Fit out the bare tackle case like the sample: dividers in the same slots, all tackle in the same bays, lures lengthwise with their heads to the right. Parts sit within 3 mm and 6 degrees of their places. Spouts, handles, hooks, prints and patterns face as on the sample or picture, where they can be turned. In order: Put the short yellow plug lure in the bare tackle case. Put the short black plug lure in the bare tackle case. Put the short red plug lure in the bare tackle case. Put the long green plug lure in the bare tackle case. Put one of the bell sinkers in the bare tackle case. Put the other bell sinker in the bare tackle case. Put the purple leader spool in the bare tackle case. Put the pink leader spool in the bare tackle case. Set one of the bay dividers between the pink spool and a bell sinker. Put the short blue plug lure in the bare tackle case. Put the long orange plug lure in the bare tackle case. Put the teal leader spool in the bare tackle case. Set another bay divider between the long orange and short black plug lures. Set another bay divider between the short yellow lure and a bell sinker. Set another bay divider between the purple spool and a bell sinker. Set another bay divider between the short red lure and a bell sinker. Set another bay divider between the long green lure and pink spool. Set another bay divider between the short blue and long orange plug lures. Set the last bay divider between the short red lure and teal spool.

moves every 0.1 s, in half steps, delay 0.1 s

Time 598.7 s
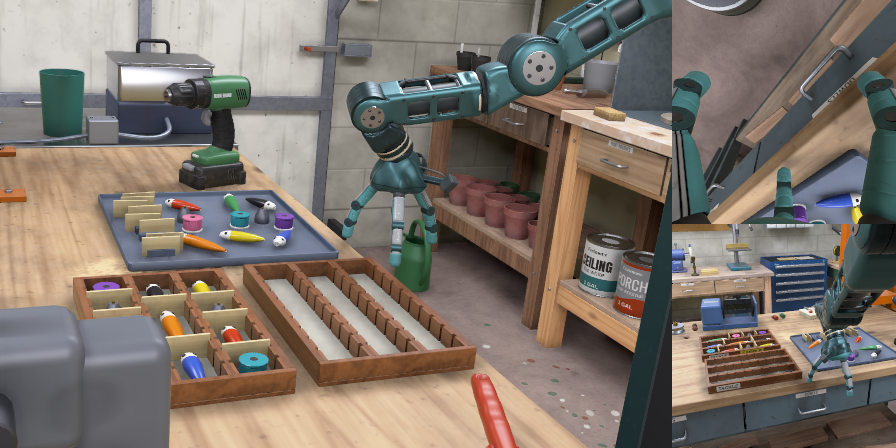C518 R531620597500600500414500449148t500416653i573542653m427542653e578541594

hold
R497494501500492500500t500506500i495497500m505497500
R491488501501478498500t500512500i490494500m510494500
R487480499501464496500t500511500i490494500m510494500
R484474498500450496500t500509500i491495500m509495500
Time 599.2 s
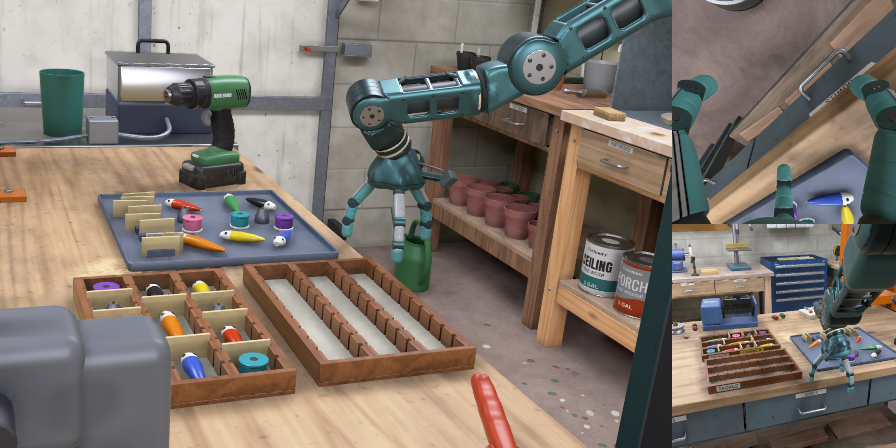C518 R531619597501600500418501442139t500422653i567539653m433539653e578541594

R486472497499438497500t500506500i491495500m509495500
R494474493497430503500t500505500i491495500m509495500
R511476489494434509500t500505500i491495500m509495500
R529478488491444511500t500507500i497498500m503498500
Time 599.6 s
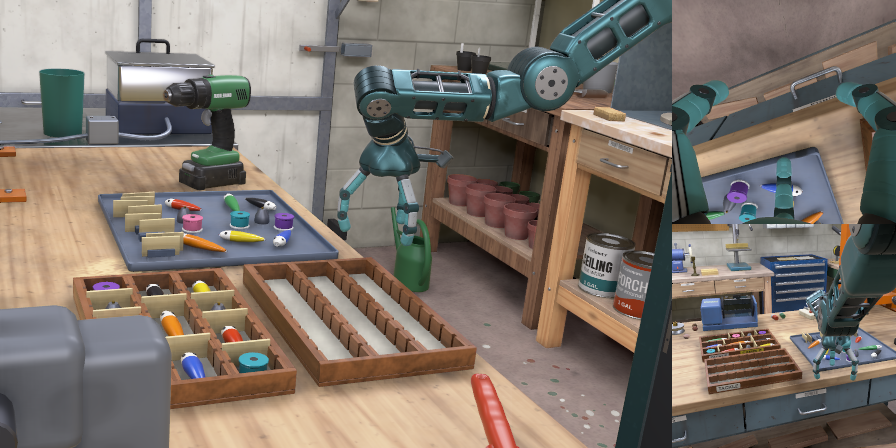C518 R528612596501600499457499410112t500433653i554531653m445531653e583546591

R538478487491450511500t500508500i497498500m503498500
R549474481490448513500t500501500i494496500m506496500
R562468473487442516500t500496500i500500499m500500499
R573462469487438516500t500501500i500500499m500500499
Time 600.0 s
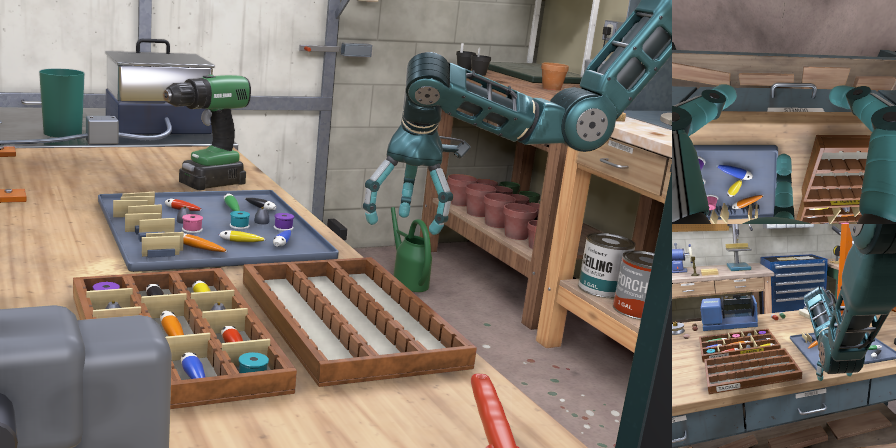C518 R537606592493599490497490401099t500439653i549528653m451528653e601561592

R578454467490432515500t500509500i492495500m508495500
R578450467490432515500t500519499i478488498m522488498
R574450472490436513500t500501499i502501500m498501500
R562458475492446510500
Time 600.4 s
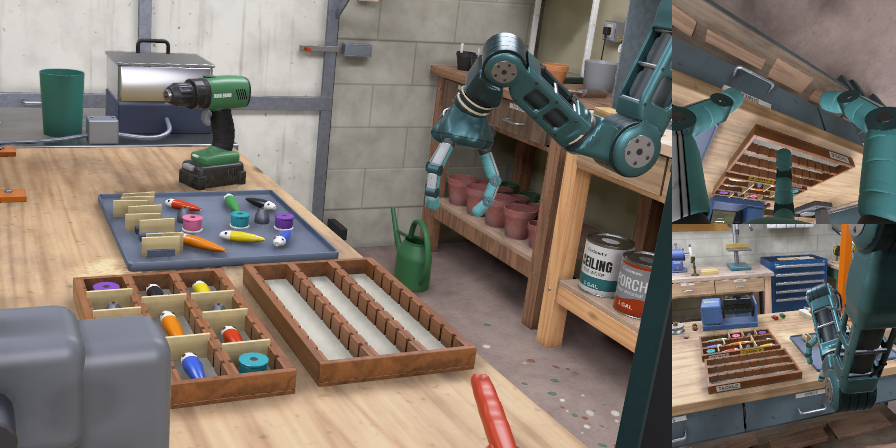C518 R552597585489597479541486410083t500447653i541524652m459524652e622570595

R546470477493460508500t500492500
R528482483494476504500
R512492492497490501500
hold
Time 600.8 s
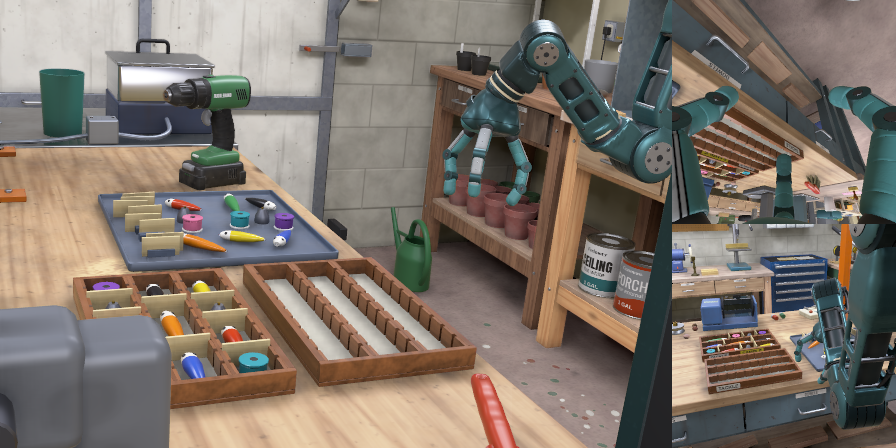C518 R563590581490595471568485428099t500442652i550529652m450529652e631573597

R500500500498500499500
hold
hold
B500500499
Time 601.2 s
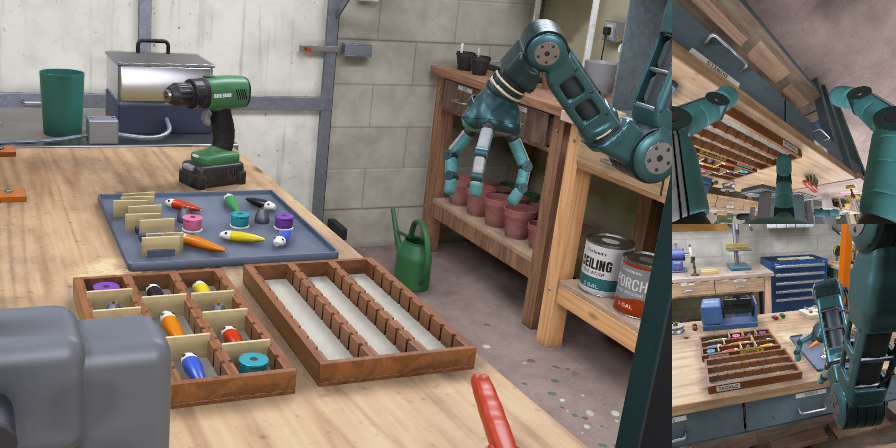C518 R563590580491595471569485429099t500442652i550529652m450529652e631573598

B501500493
B501500485
B502500476
B503500469
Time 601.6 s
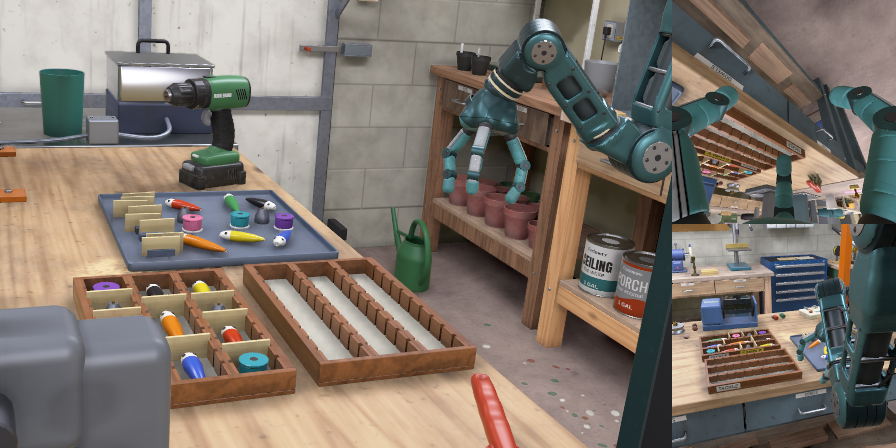C518 R562590583490595471566485427099t500442652i550529652m450529652e630573598

B504500461
R497500501 B504500454
B505500448
B505500442
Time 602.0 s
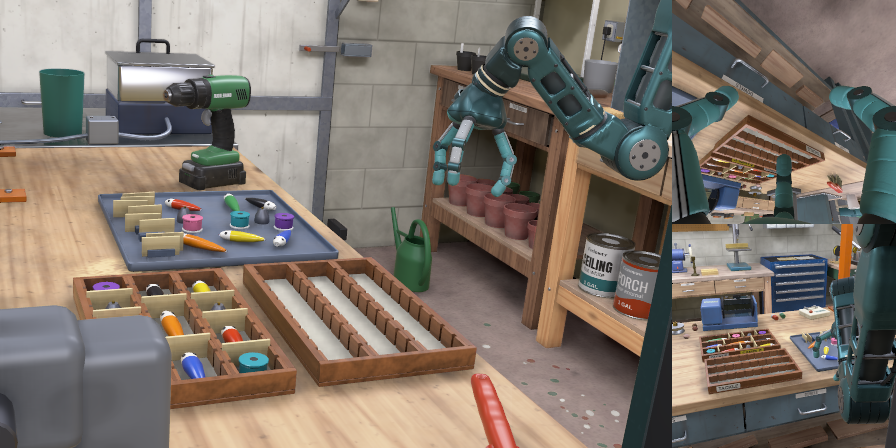C518 R558590593487595472558485420099t500442652i550529652m450529652e628573601

B506500436
B506500431
R500500502 B507500427
B507499423
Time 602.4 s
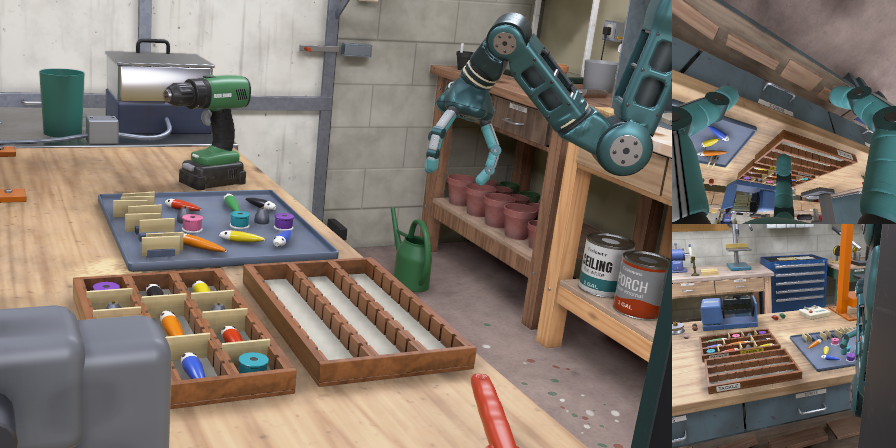C518 R554590616481595476539484409099t500442652i550529652m450529652e624573607

B507499421
B507499419
B508499418
B508499418
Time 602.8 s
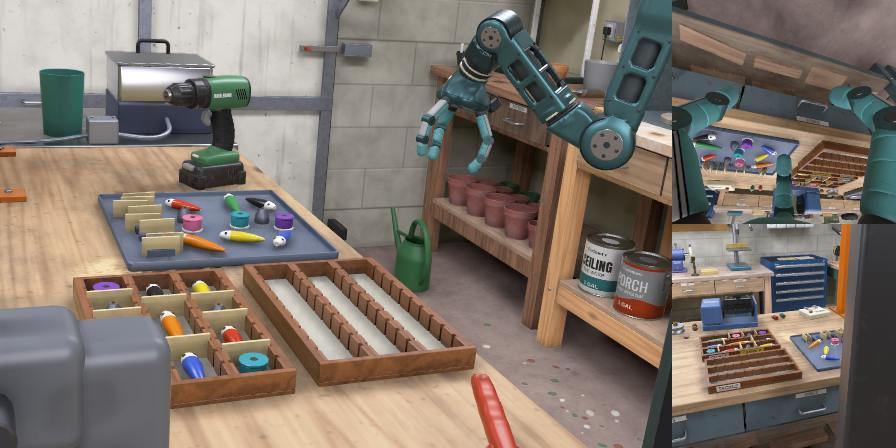C518 R555590641476595481516484403099t500442652i550529652m450529652e621573615

B508499419
B507499420
B507499422
R502500499 B507499425
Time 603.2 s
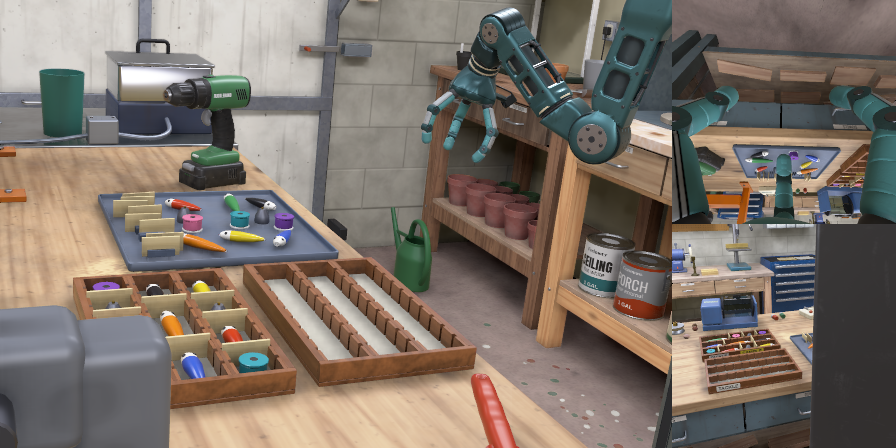C518 R561590663472595486495484401099t500442652i550529652m450529652e620573624

B506499429
B506499434
B506499439
B505499445
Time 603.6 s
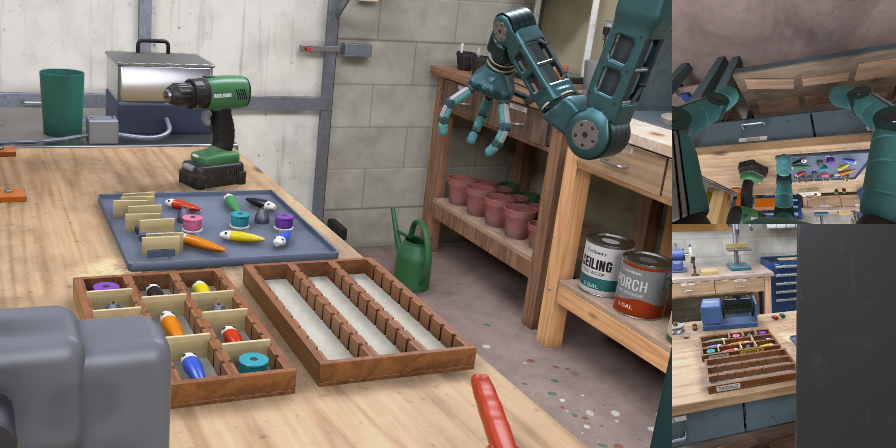C518 R574590684470595494471484406099t500442652i550529652m450529652e622573632

B504500452
B504500458
B503500465
R499500499 B502500472
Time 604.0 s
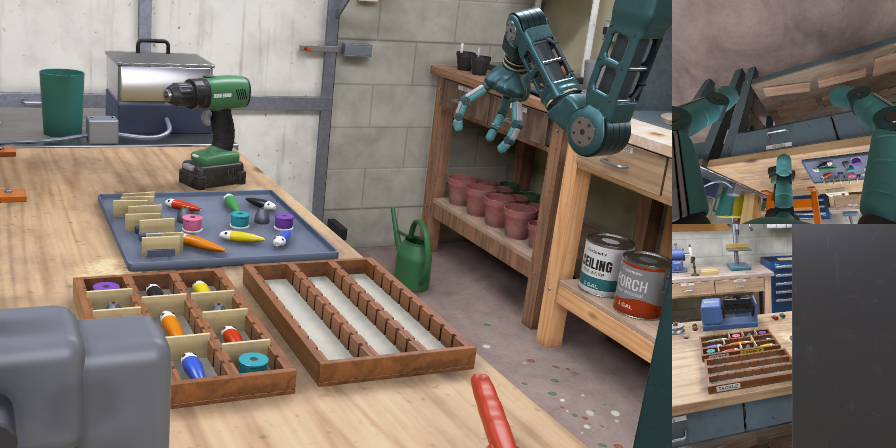C518 R584590696469595498458484411099t500442652i550529652m450529652e623573637

B501500480
B501500489
R498500499 B501500497
B505500507
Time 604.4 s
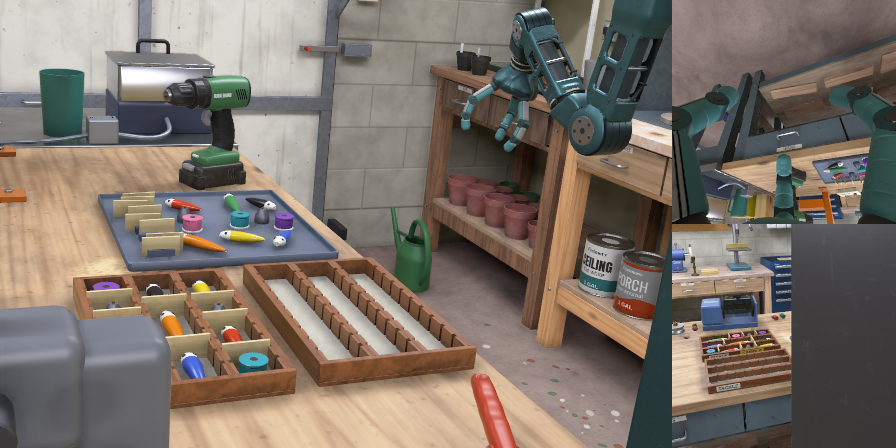C518 R587590699469595500453484413099t500442652i550529652m450529652e624573639

B511500517
B518500529
B524501540
R493502502 B530501550
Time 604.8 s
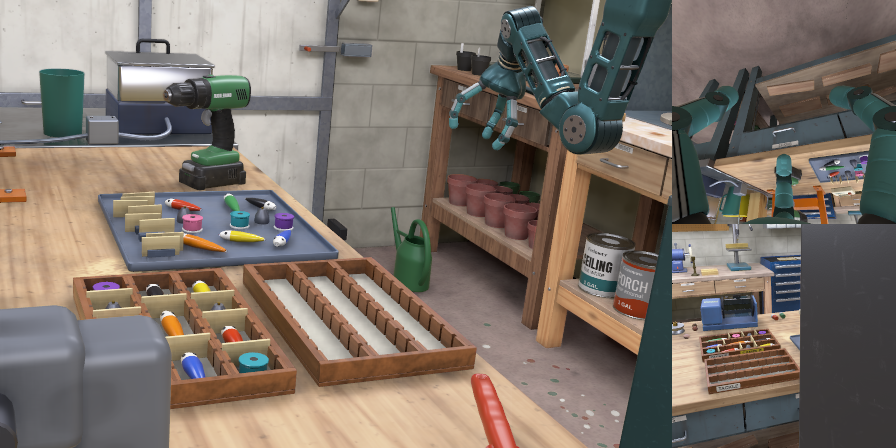C518 R578590699469595498458484411099t500442652i550529652m450529652e620573641

B536502557
B540502563
B544503569
R499500498500498500500 B547503574
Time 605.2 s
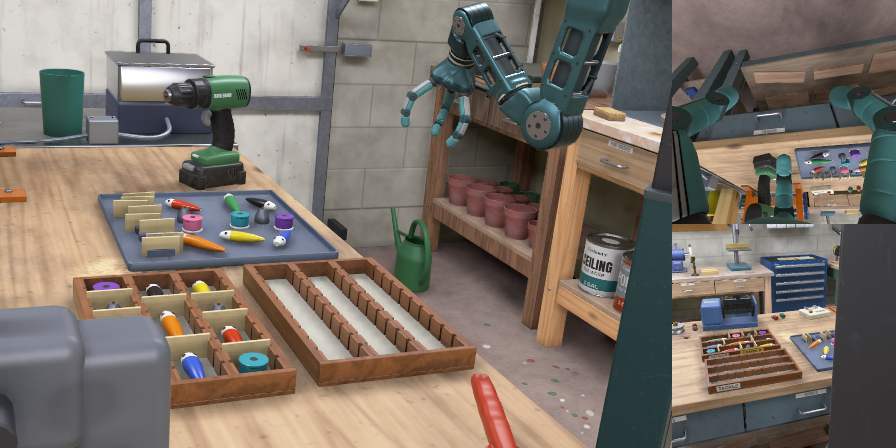C518 R555590696470595493472484405099t500442652i550529652m450529652e603573645

B550504578
B550504579
B551504579
B550504577
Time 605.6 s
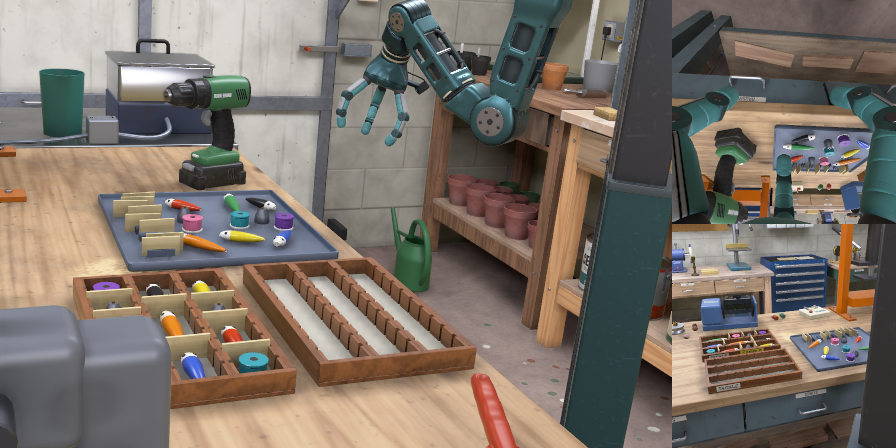C518 R516590682473595485499484401099t500442652i550529652m450529652e580573646

B549504575
B546504571
B543503565
B538503557
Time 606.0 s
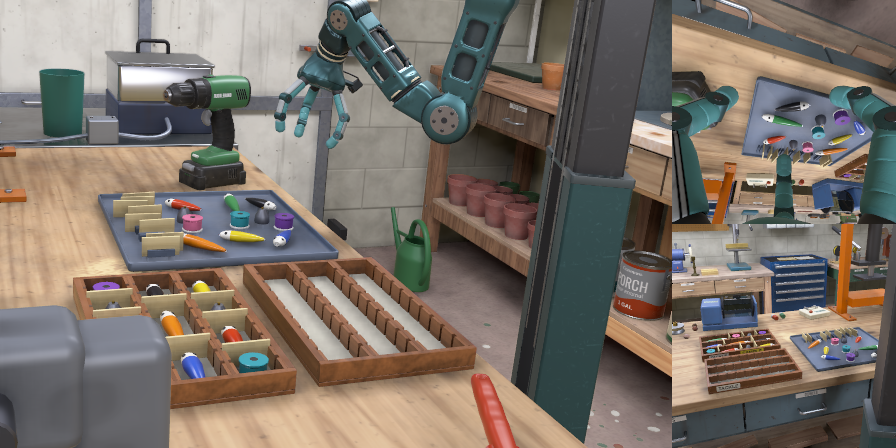C518 R486590662477595479521484404099t500442652i550529652m450529652e556573642

B533502550
B528502542
B522502533
R502498502 B516501523
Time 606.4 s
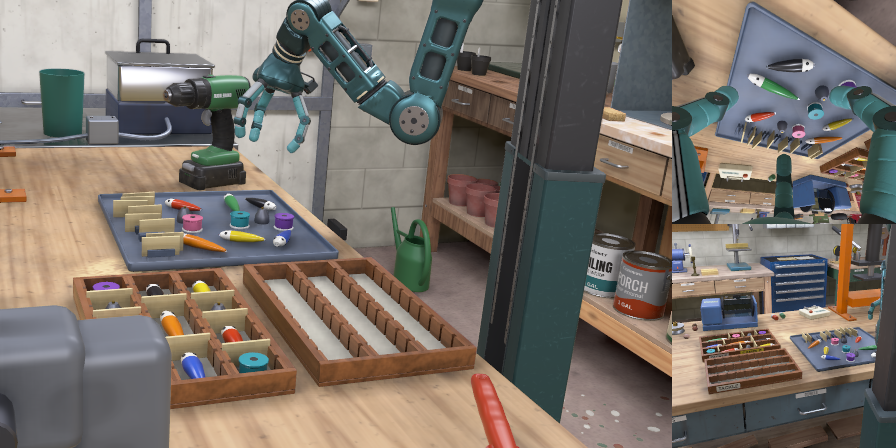C518 R469590646480595476536484408099t500442652i550529652m450529652e540573636

B509501512
R504498504500502500500
hold
hold
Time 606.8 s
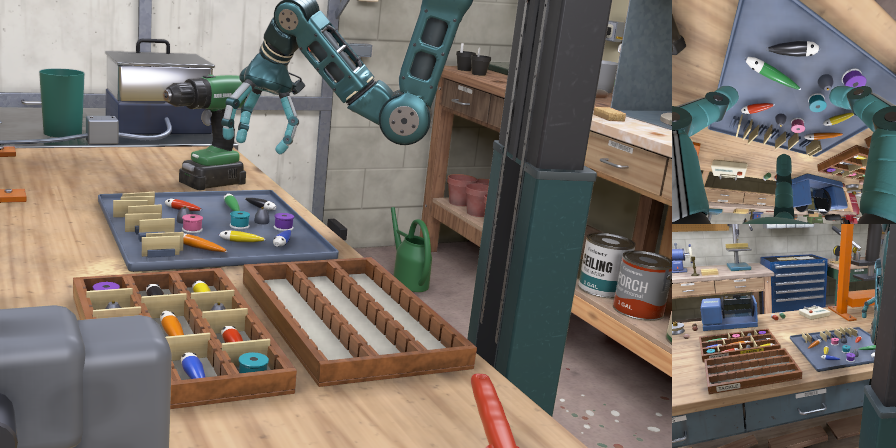C518 R466590642481595476538484409099t500442652i550529652m450529652e536573634

hold
R498502498
R496502498
hold
